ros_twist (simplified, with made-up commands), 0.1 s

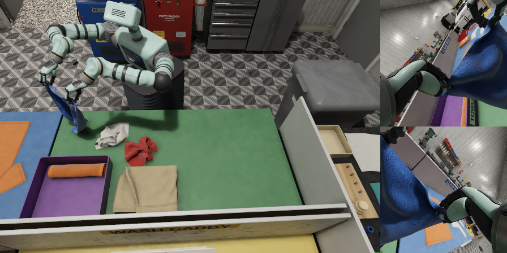R 627 -41 1131, 36 -1 -93, 92 12 36, 3, tips 15 33 103, 17 49 105, 3 50 104. L 618 143 1137, 37 -1 -93, -91 23 -36, 1, tips 12 -33 103, 18 -47 105, 4 -47 104. Base. Camera 854 973 1953, -48 -33 -81, -63 78 5

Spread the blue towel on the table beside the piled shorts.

right_twist: {linear: {x: -0.016, y: -0.030, z: 0.141}, angular: {x: -0.07, y: -0.23, z: 0.16}}
right_gripper: {position: 0.000}
right_thumb: {thumb_x: 0.000, thumb_y: 0.000, thumb_z: 0.000}
right_index: {index_x: 0.000, index_y: 0.000, index_z: 0.000}
right_middle: {middle_x: 0.000, middle_y: 0.000, middle_z: 0.000}
left_twist: {linear: {x: -0.021, y: -0.025, z: 0.138}, angular: {x: -0.07, y: -0.22, z: 0.16}}
left_gripper: {position: 0.000}
left_thumb: {thumb_x: 0.000, thumb_y: 0.000, thumb_z: 0.000}
left_index: {index_x: 0.000, index_y: 0.000, index_z: 0.000}
left_middle: {middle_x: 0.000, middle_y: 0.000, middle_z: 0.000}
cmd_vel: {linear: {x: 0.000, y: 0.000}, angular: {z: 0.00}}
